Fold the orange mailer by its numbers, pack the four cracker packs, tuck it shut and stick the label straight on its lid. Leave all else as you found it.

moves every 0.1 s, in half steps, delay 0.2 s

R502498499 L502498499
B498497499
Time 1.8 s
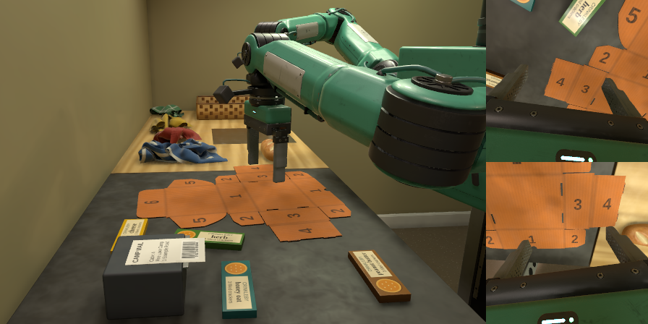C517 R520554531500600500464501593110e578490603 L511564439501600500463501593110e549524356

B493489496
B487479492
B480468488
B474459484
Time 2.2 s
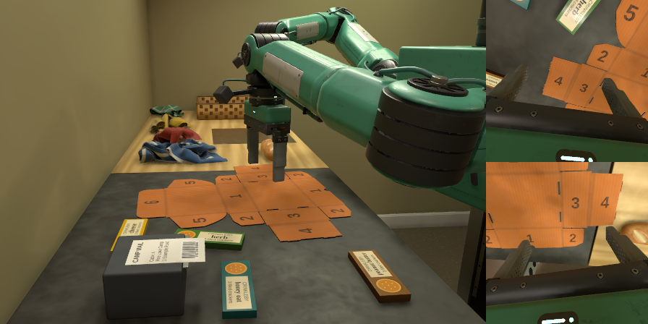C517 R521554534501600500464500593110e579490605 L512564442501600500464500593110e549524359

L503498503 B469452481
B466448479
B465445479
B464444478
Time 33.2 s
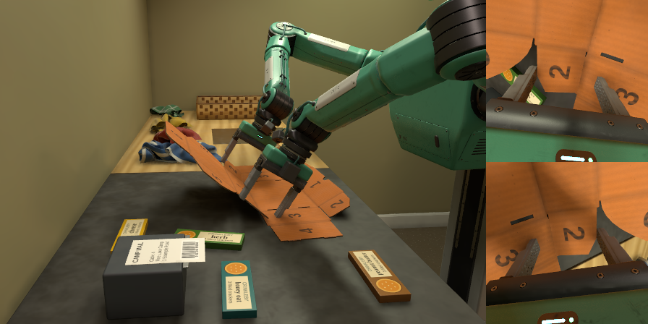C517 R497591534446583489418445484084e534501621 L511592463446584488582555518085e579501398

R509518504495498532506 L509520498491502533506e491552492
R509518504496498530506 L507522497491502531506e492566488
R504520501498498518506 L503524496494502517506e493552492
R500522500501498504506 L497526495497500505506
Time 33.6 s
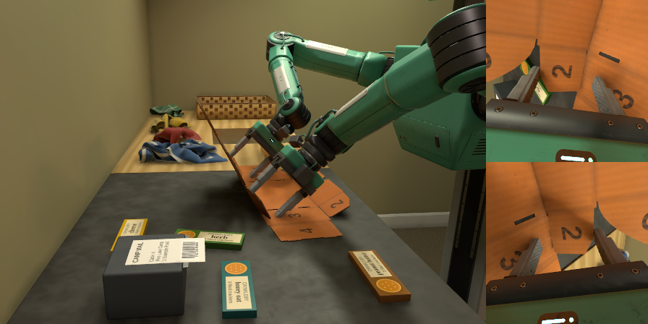C517 R500589534427567486435425488076e533509623 L513590464427567484565574514077e579506396

L495528495498500498506
hold
hold
R494524499503500495516 L493528494499500494516
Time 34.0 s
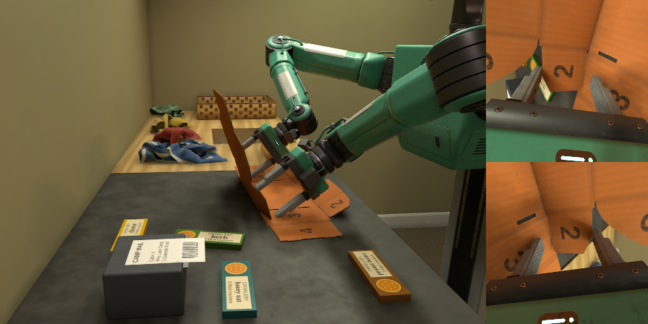C517 R501588534421559484442419489072e532511623 L514589464421559483558581513072e578512395

R488522499506500483500 L487526493500500482500
R482522498508498471525 L483528492504500470522
R480520498507498465500 L479526492505500464500
R484520499508500463508 L483524492505500464508
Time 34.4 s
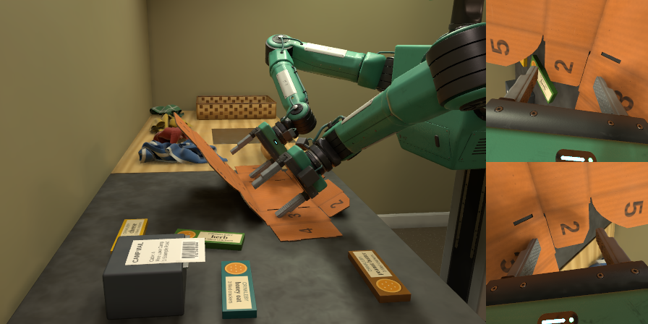C517 R500588534423562485439421488083e532510623 L513589464424562483561578513083e579510395

R484502501507500467500 L486508491505500468500
R489488502506500473500 L491492492505500475500e502472509
R495484503503500486500 L495488493501500486500
R502488500
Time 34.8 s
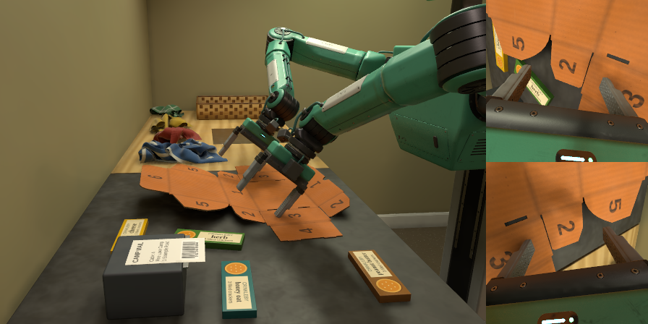C517 R496588533442580488421440484103e534504623 L509589463442580487579560517103e580504396

L504496501
hold
R500500500500502500496 L502500500502498500500
R499500504497508495500 L512498501506494501500
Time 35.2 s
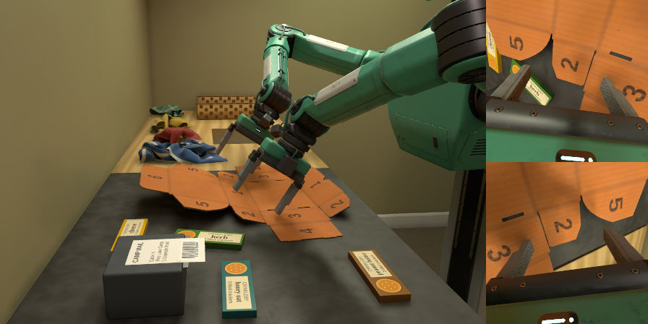C517 R495586534447584489418446484103e535501624 L508588462447584488582554517103e580501397

R498498510494514491492 L524496501511486504500
R498498518490522488500 L534494505517478508500
R495498522489528483492 L538494512521472508500
R495498523488530481500e505504513 L537496520523470509500
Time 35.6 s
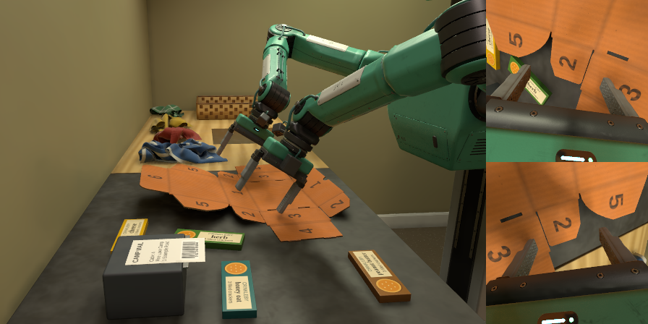C517 R495586535449585490415448489091e535501624 L511587462447584489581554523103e582502395

R493498523488532481492 L533498529523470509500
R495496523488532481500 L529498537523470509500
R495498523486532481492 L526498542523470509500
R495498523486530481500 L526500542523470509500e476518517
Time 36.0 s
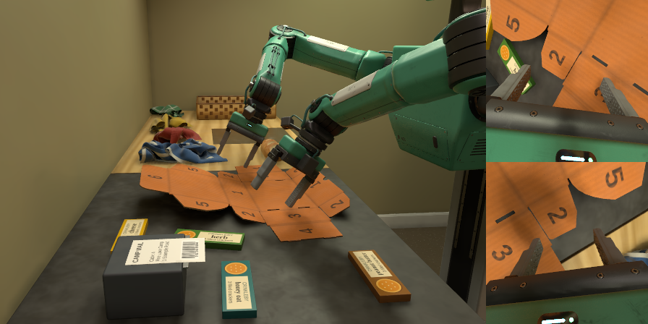C517 R493586539458591493409459512075e536502628 L518586466443582490570554548103e583506393

R493498523488530481492 L526500542523470509500
R492496519488530481500 L524498542523470509500
R490498516488532481491 L524500542523470509500
R487500512488532481500e499508504 L524504540523470509500
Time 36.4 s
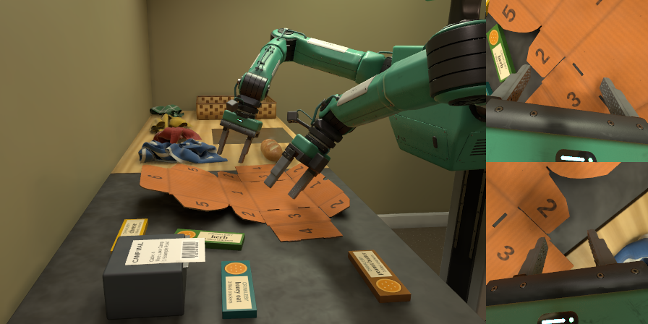C517 R492585544470595492410475536059e538505632 L523586475440580491553548570103e578509396

R482498507487530483492 L524506542523470509500
R479498502487530483500 L520508543523470509500
R480500500488532481492 L518512543523470509500
R480502500488532481500 L518514543523470509500
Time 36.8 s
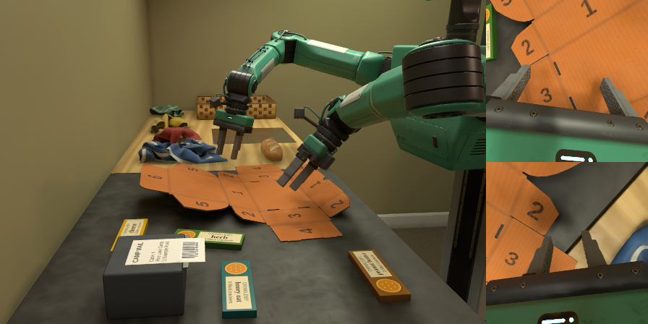C517 R489585546481597489418491557042e538507634 L527587484437577490533538586103e572516401

R478500497486530481492 L518514541523470509500e469538539
R478500497486530481500 L518514541525470509500
R480500498488532481491 L516514542523470509500
R480500498487532483500 L516516542523470509500
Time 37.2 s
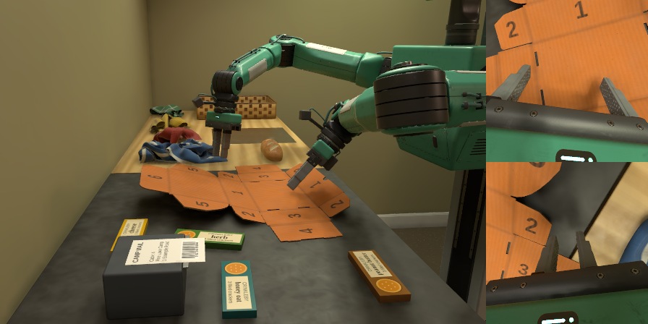C517 R484585546492598483433507574026e537510633 L531589493435575488511524596103e565524410

R480500500487530483492e492514490 L516514540523472509500
R478500499488530481500e492512488 L515512534519476508500
R478500497488530481497 L511508525515482507500
R478500495488532481500 L507504514507490504500
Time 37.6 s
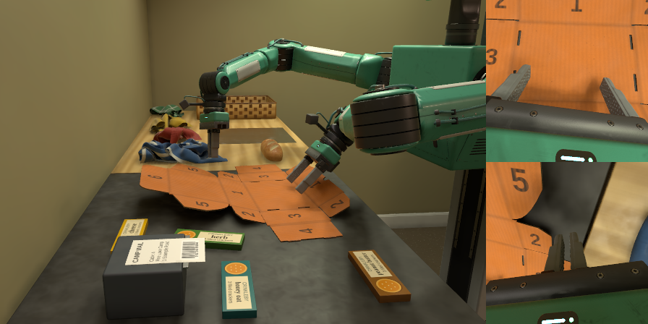C517 R479586546500597474454523586009e536513632 L534593501433573486488508599103e560534419

R478500497488532481500
R480500496490532480500
R478500495492530480495
R479500492494530478500
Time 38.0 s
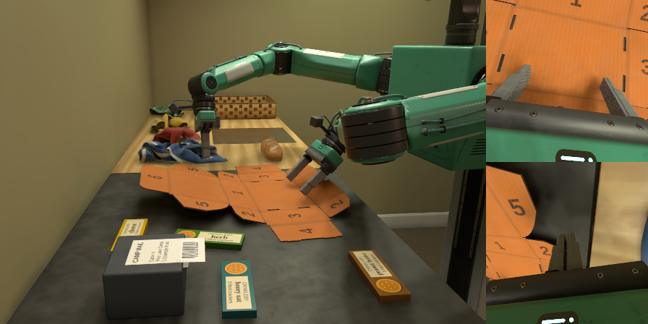C517 R474586545507593465478536591002e534517630 L535594505432572485479501598103e558539423

R479502492496532479500
R479502492496532479500e486510470
R479502494496530479500e488510471
R481502494497530477500e486514468
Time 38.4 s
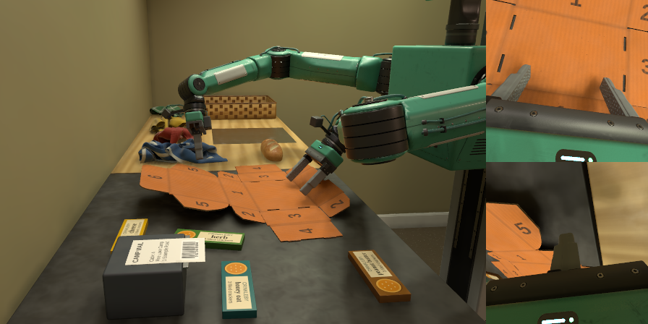C517 R469587544513590459505541591000e532520627 L535594505432572485479501598103e558539423

R481502494495530476500
R479500492494532478500
R481500492496532479500
R481500492496530479500
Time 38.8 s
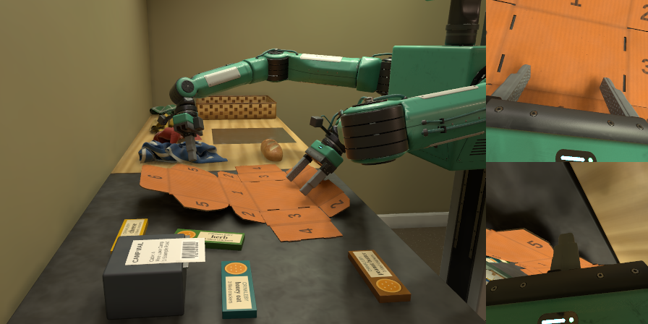C517 R464587543518586453532540586000e530522622 L535594505432572485479501598103e558539423

R481500492494530478500
R479502492495532476500
R479502494497532477500
R482502490496530479500
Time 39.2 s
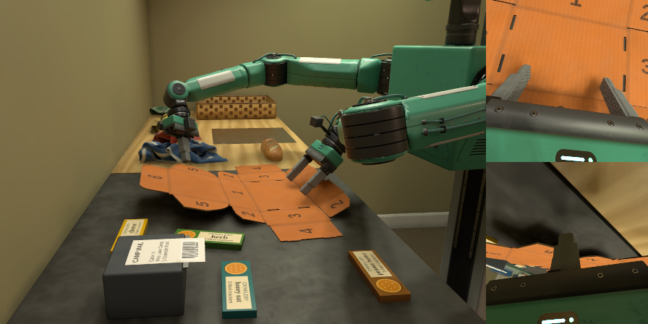C517 R459588542520581446556536575000e528526617 L535594505432572485479501598103e558539423

R486502487496530479500
R489502483496530479500e492534478
R490504481494532478500e493538482
R492506480495532476500e497534483
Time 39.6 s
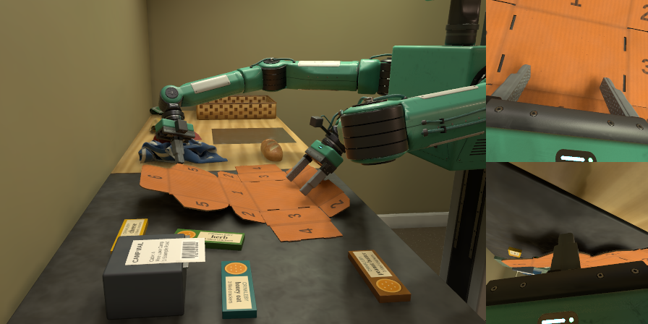C517 R455589540521576439577526559000e527529613 L535594505432572485479501598103e558539423

R492502480497532477500
R492504478496530479500e497526483
R492504480496530479500e501528488
R493504482495526483500
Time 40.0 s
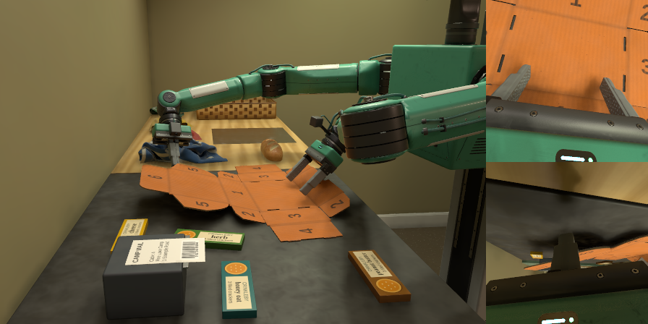C517 R453590536519571432591513539000e527535611 L535594505432572485479501598103e558538423

R497502487497520487500
R500498492497510493500
hold
R502498498500500500500
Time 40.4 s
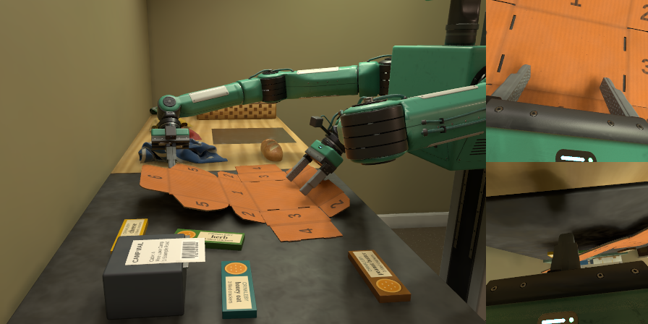C517 R451591532515567427598501521000e527539611 L535594505432572485479501598103e558539423

hold
hold
hold
R504494499 L502498498
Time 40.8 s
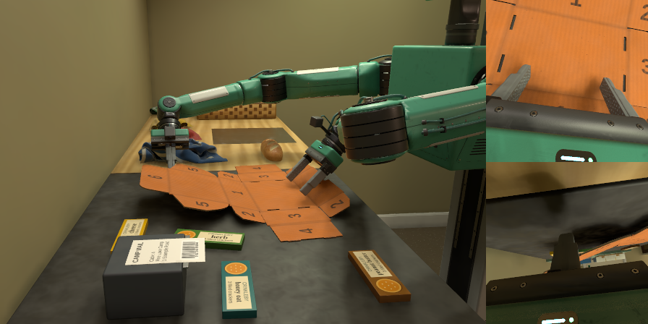C517 R450591532515567427598500520000e527539611 L535594505432572485479501598103e558539423

R505494497 L503498496
hold
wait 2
L500506500502500500500
L498512500
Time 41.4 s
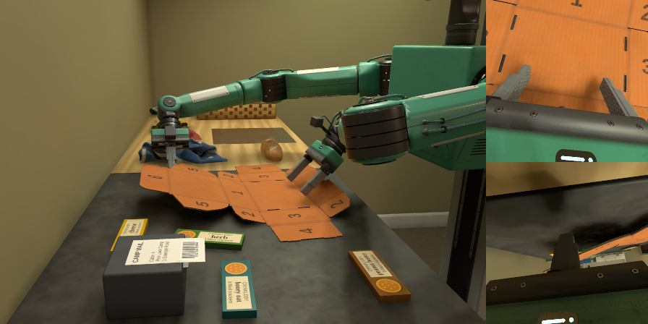C517 R451591532515567427598500520000e527539611 L535594505432572485479501598103e558539423

L500516498
L500514498e500502498
L500512498
R503498496 L500516498
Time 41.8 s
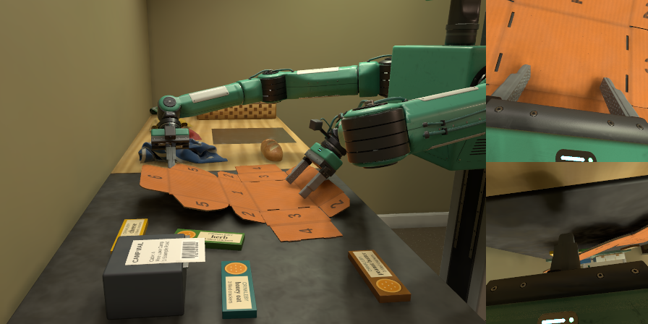C517 R451591532515567427598500520000e527539611 L535596505432572486480500598103e558540423

R505504475492500498500 L500522498
R508508453484500497500e499538473 L500528498
R511512439480500496500e499548467
R511508439478500495500e499548465
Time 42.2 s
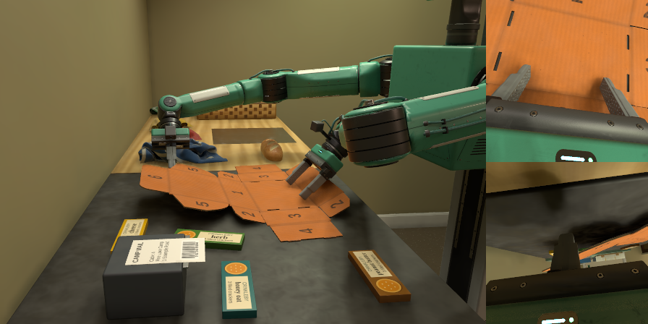C517 R451591530515565426598500520000e527540610 L535596505431571486480500598103e558540423

R512500441475500495500e502548470
R513488448473500494500e507544477
R516468464473498494500e506534489
R514450482475498495500e508526502
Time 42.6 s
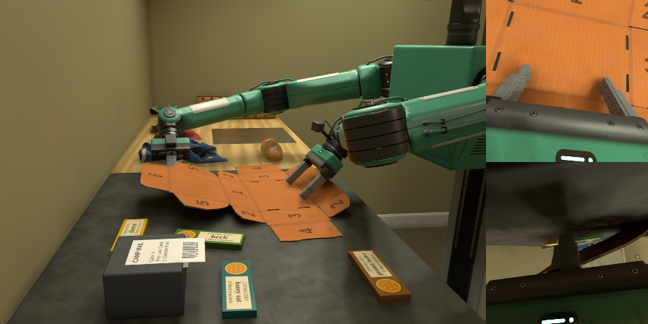C517 R453592518517552416598500520000e527550604 L535596505430570485480500598103e558540424

R514440493475498495500e511526508
R518440493475496495500e509524506
R528438494480492496500e508514512
R542438495486488497500e506502522
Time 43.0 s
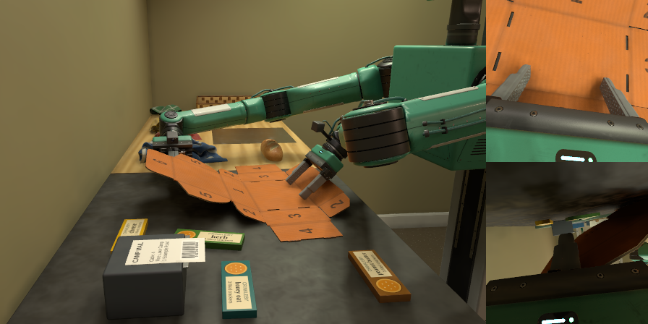C517 R456583513520535408598500521000e529556604 L535596505430570485480500598103e558540424

R560438498492486498500
R573444503498484500500
R580452509500486498500
R583460513500488498500
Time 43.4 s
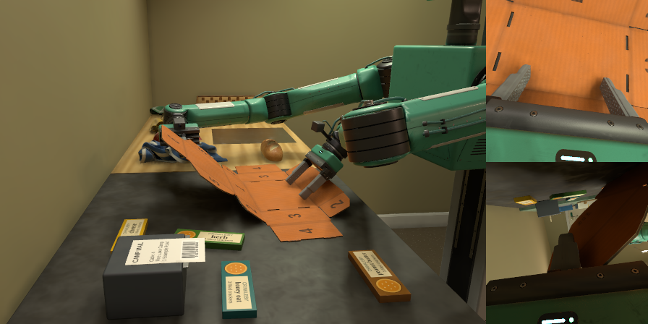C517 R465571512527524407596501528000e530557610 L535596505430570485480500598103e558540424

R587468516502492500500
R588472517504496503500e528492571
R590478517505498503500e530484572
R590480517510500502500
